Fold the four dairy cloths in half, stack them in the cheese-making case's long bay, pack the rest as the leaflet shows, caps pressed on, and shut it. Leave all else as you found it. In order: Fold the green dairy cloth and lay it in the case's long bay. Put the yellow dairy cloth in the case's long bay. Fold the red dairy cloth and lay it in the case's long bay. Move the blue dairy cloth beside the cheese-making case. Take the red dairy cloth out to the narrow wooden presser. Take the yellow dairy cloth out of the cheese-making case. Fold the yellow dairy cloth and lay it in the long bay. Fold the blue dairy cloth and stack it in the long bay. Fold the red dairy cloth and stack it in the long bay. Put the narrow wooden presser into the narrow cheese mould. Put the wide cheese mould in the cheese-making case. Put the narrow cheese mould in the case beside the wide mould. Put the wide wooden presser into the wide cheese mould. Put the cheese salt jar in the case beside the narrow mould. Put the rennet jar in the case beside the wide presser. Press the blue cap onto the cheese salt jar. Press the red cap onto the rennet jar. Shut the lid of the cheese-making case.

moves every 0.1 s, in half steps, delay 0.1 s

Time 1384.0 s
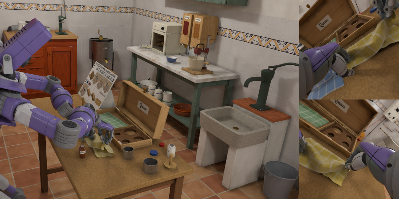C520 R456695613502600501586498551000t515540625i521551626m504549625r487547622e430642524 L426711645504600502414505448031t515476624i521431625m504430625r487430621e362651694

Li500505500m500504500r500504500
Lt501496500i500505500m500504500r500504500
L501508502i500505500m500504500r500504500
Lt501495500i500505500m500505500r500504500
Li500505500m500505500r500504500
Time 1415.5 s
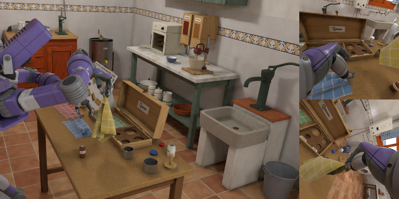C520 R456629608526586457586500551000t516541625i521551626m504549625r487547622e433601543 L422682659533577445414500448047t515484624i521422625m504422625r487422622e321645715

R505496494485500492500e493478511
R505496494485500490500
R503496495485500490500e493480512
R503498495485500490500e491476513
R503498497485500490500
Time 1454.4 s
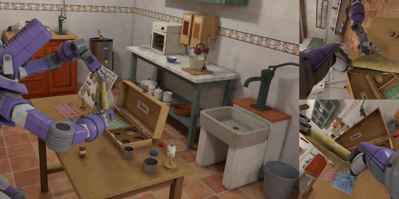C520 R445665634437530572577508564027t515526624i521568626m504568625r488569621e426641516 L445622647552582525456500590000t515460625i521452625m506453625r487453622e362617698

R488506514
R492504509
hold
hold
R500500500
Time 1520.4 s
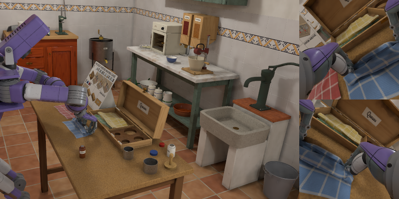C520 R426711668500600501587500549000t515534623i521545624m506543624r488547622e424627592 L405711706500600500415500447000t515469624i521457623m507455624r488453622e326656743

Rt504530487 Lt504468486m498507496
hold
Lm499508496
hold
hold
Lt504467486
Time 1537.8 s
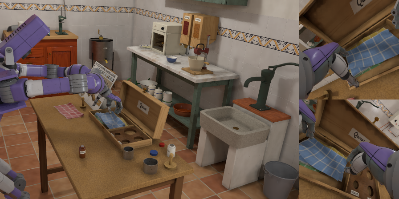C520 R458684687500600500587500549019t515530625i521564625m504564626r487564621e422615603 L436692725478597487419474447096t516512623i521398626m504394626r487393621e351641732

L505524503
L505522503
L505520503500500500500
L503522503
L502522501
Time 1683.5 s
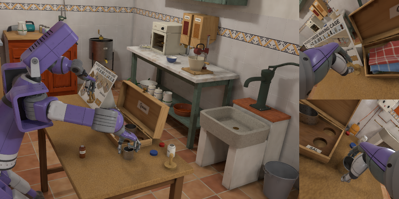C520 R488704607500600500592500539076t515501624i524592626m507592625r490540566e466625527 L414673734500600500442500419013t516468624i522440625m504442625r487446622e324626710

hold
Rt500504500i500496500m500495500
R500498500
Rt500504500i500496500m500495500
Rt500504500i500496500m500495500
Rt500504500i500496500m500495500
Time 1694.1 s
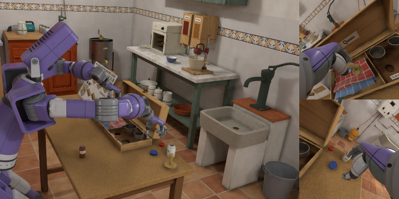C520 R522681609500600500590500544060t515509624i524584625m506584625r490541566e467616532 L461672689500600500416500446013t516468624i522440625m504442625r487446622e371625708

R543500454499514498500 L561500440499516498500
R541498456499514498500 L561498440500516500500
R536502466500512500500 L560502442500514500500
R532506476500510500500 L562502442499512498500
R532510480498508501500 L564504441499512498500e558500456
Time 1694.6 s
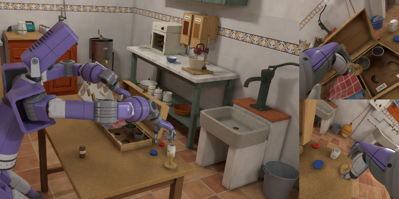C520 R533681597500600501595500532060t515509624i524584625m506584625r490541566e466617530 L477672673500600500409500459013t516468624i522440625m504442625r487446622e388625699

R528510483500506500500 L563502444499512498500e557496452
R528508483499506498500 L562502442500512500500
R528510483499506498500 L561504440500512500500
R525520486500506500500 L557510446501510498500
R520532490500506500500 L548516457501508498500
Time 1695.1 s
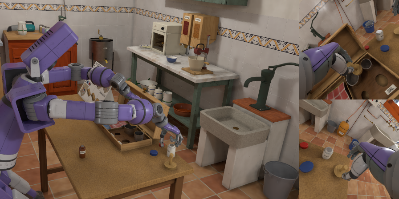C520 R541683593500600500596500526060t515509624i524584625m506584625r490541566e467619532 L493673657499600500405499469013t516468624i522440625m504442625r487446622e403626685

R511546495 L529526472
R505552496e503518512 L514530483
R501546498 L504526493
R500530500 L501518496
R498516501
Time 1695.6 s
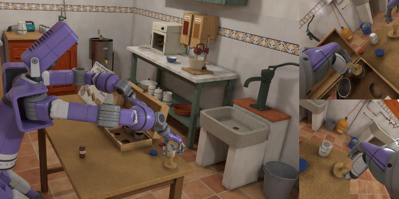C520 R544694591500600500597500524060t515509624i524584625m506584625r490541566e468624535 L501679650500600500404500472013t516468624i522440625m504442625r487446622e409629677

L502502499
hold
L500500500
Rt500503500i500497500m500497500
Rt500505500i500495500m500495500 L499502502
R500498500t500505500i500495500m500495500 L497504505
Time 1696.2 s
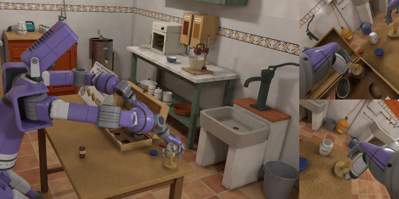C520 R544696591500600500597500524060t515509624i524584625m506584625r490541566e468625535 L501680649500600500404500472013t516468624i522440625m504442625r487446622e409630677

Rt500505500i500495500m500495500 L499506504
Rt500504500i500495500m500495500 L500506500
Rt500504500i500495500m500495500 L499508498
Rt500504500i500495500m500495500 L500512500
Rt500504500i500495500m500495500 L501514502
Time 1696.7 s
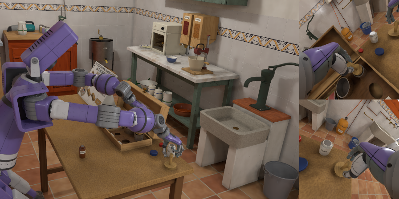C520 R544696591500600500597500524044t515516624i524575625m506576625r490541566e468624535 L500682650500600500404500472013t516468624i522440625m504442625r487446622e409631677

Rt500504500i500495500m500495500 L500516500
Rt500504500i500495500m500495500 L500520500
Rt500504500i500495500m500495500 L500522500
Rt500504500i500495500m500495500 L500524500e500506500
Rt500504500i500495500m500495500 L499524498
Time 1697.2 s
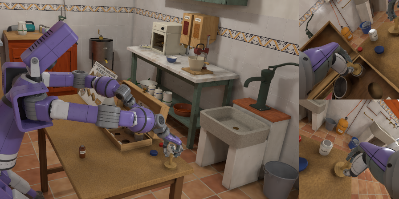C520 R544696591500600500597500524031t515522624i524568625m506568625r490541566e468624535 L500686650500600500404500472013t516468624i522440625m504442625r487446622e409634677

Rt500504500i500495500m500495500 L500524500
Rt500505500i500495500m500495500 L500522500
Rt500505500i500495500m500495500 L500518500
Rt500505500i500495500m500495500 L500512500
Rt500505500i500495500m500495500 L500506500
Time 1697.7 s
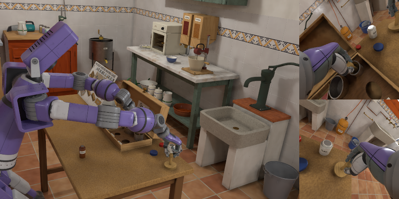C520 R544696591500600500597500524017t515528624i524560625m506561625r490541566e468625535 L500692650500600500404500472013t516468624i522440625m504442625r487446622e409636677

Rt500505499i499498499m500498499 L500504500
Rt501513496i498495497m500495497r500500497
Rt502520493i498492496m500492495
Ri498490496r500500497
Rt501519494i498489497m499490496r500500497
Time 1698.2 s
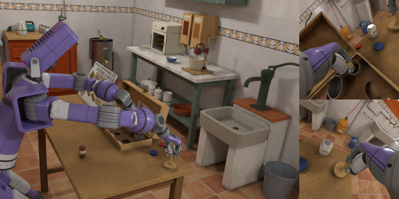C520 R544696591500600500597500524013t516531624i524559625m506559625r490541564e468625535 L501694650500600500404500472013t516468624i522440625m504442625r487446622e409637677

Rr500500497
L500502500
Ri498489496r500500497 Lt502483495
L500502500
hold
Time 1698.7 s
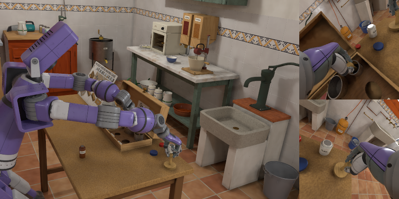C520 R544696591500600500597500524012t515531624i524559626m505558625r490541560e468625535 L501694650500600500404500472013t516468624i522440625m504442625r487446622e409637676

Rr500501498
hold
Lt501487496i499510497m500505498
Rr500501499 Lt500495499i500503499m500502499
Lt500501500i500499500m500499500r500499500
Lt500501500i500499500m500499500r500498500
Lt500502500i500498500m500498500r500497500
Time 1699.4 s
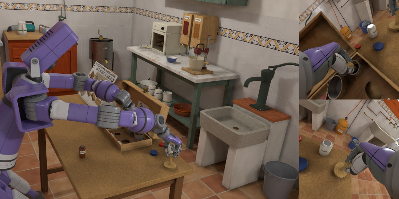C520 R544696591500600500597500524012t515531624i524558626m505558625r490542556e468625535 L501694650500600500404500472014t516470624i522439625m504441626r487446622e409637676

Lt500502500i500498500m500498500r500497500
Lt500506500i500494500m500492500r500493500
Lt499508500i500491500m500488500r501490499
Lt499506500i499492500r500485500
Lr500490500
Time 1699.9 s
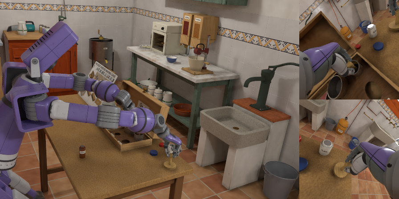C520 R544696591500600500597500524012t515531624i524558626m505558625r490543556e468625535 L501694650500600500404500472028t516476624i522433626m504433626r487439622e409637676

Lr500493500
hold
hold
hold
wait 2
R500486500 L498486501
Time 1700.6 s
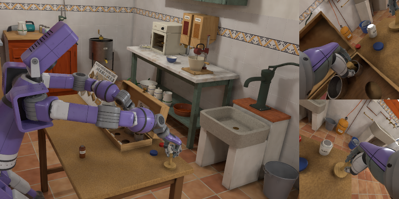C520 R544696591500600500597500524012t515531624i524558626m505558625r490543556e468625535 L501694650500600500404500472036t515479624i521428626m504428626r488427621e409637676

R498470501 L498466501
R494450502 L496446501
R491442505e495468489 L489438505
R479446515500496500500 L471448521500496500500
R466456527500490500500 L453462537500490500500e466472548
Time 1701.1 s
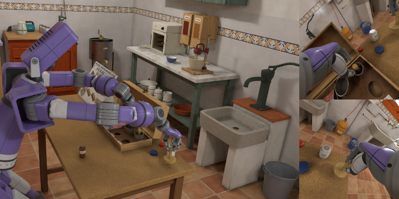C520 R542686592500600500597500524012t515531624i524558626m505558625r490543556e468620533 L499682651501600500404501472036t515479624i521428626m504428626r488427621e408632679

R458464533500488500500 L441476547499488502500
R456464534500488500500 L438476550499488502500
R456466534501488502500 L436478552500486500500
R456468534501488502500 L434478553500486500500
R457470538500488500500e497478503 L436482552501488502500e441484547
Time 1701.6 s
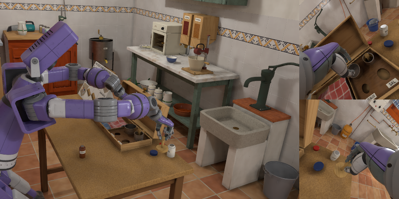C520 R531676600500600500594500534012t515531624i524558626m505558625r490543556e466615530 L483676664501600500408501461036t515479624i521428626m504428626r488427621e396627693

R456474542500488500500 L437484554501488502500e440484543
R456484549499486502500 L437490556501486502500e441492539
R457492552499484502500 L440494558498486501500e439496535
R454496555500482500500 L439498560499486502500
R456494555502484499500 L439498560501486502500
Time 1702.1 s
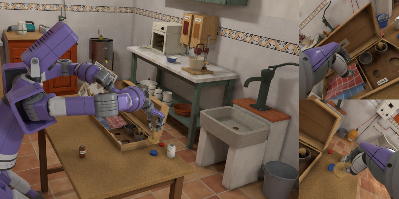C520 R520671613500600500589500546012t515531624i524558626m505558625r490543556e466611533 L466672679501600500413501450036t515479624i521428626m504428626r488427621e380625704

R456496555500484500500 L440500558501486502500
R456496557501484502500 L439498560500486500500
R456496557501482502500 L439498560500486500500e429498521
R456496557500482500500e503488537 L439498560500486500500e430494517
R454496557500484500500 L439498560501486502500e433496512
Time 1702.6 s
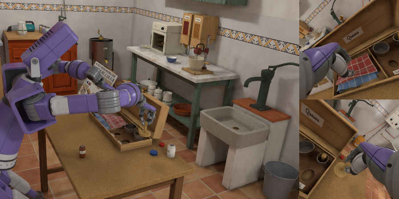C520 R508670628500600500580500559012t515531624i524558626m505558625r490543556e468610540 L450672695501600500420501439036t515479624i521428626m504428626r488427621e362625711

R454494557500484500500 L439498560501484502500e434500509
R459498558500484500500 L442502559500486500500e439502506
R462500563500484500500 L442500559500486500500e434502503
R467498570502486499500 L447496560500486500500
R469504578502486499500 L449500559501488502500
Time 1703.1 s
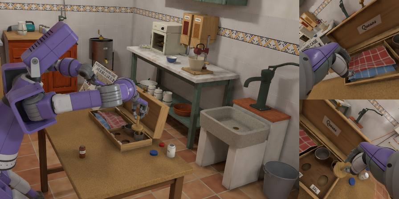C520 R497669644500600500571500570012t515531624i524558626m505558625r490543556e468608552 L434671710501600500429501429036t515479624i521428626m504428626r488427621e344625713

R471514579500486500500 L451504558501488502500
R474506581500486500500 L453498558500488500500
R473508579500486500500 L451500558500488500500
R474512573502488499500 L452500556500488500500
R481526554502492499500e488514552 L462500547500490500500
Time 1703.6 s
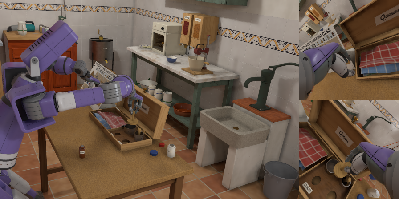C520 R490672665500600499561501579012t515531624i524558626m505558625r490543556e466611570 L421672726500600500437500422036t515479624i521428626m504428626r488427621e331626712

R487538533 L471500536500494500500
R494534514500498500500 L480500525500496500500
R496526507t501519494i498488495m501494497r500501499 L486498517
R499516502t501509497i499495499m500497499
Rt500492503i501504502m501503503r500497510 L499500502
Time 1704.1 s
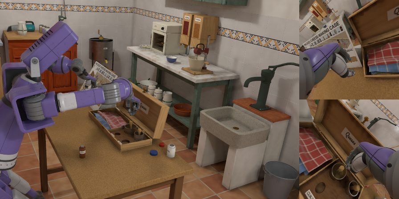C520 R487679671500600500559500581000t515543621i523552623m506551622r490543556e464615578 L415672734500600500441500419036t515479624i521428626m504428626r488427621e324626710

Rt500495503i501501502m500500503
Rt500497503i501499501m501499502r500498509
R501500498t500495502i500506501m500507501
R506500486500504500500t500490501i500512500m500514500
R512498469500508500500t500484500i500515500m500516499
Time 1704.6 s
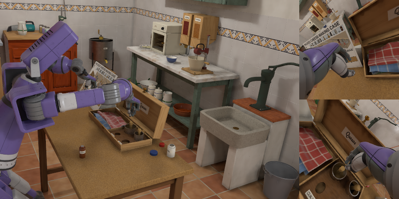C520 R487680671500600500559500581003t515537625i524555625m506555625r490540566e464616578 L415672734500600500441500419036t515479624i521428626m504428626r488427621e324626710

R520496448500512500500t500482500i500518500m500517500
R524498432500516500500t500481500i500519500m500519500
R529498422500518500500t500484500i500517500m500518501e513482438
R530498420500518500500 Le502494501
R536498425500518500500m500505500
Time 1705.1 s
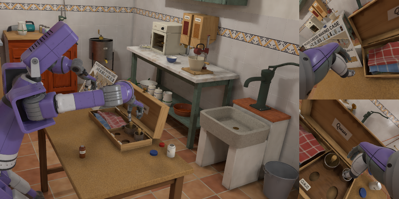C520 R493679655500600500569500572056t515511625i524583625m506583626r490540566e467613566 L415672734500600500441500419036t515479624i521428626m504428626r488427621e324626710

R546500430500520500500
R553504434498520501500
R558504437498520501500
R559504439498520501500
R560504441500522500500e502498470
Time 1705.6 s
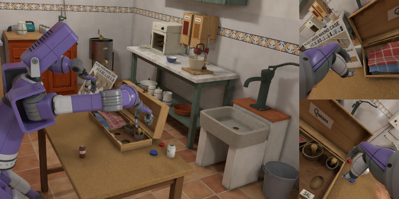C520 R506680637500600500581500558062t515508625i524585625m506585625r490540566e469613552 L415672734500600500441500419036t515479624i521428626m504428626r488427621e324626710

R561504440500522500500
R562504442500520500500
R565508452500518500500
R572512462499518498500
R575518478499516498500
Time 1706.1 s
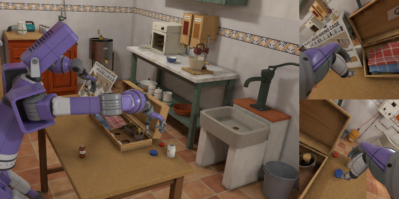C520 R523681622500600500591500542062t515508625i524585625m506585625r490540566e469615545 L415672734500600500441500419036t515479624i521428626m504428626r488427621e324626710

R580522489500516500500 L500500500
R581522493500514500500e504528555
R577528494499514498500e499530561
R557544496
R537562497499504498500
